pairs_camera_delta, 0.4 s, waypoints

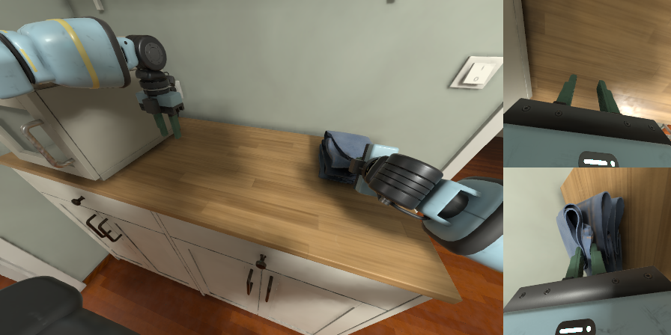R 304 -9 472, 28 -15 95, -17 96 20, 14. L -254 -109 528, -1 78 62, 95 19 -23, 39. Base. Camera 1245, 0 -78 -63

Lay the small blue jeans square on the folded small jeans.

R: position x=-7 y=-1 z=+1 rotation rx=-0.1 ry=+0.0 rz=+0.1 grip=-6 | L: position x=+0 y=+0 z=+0
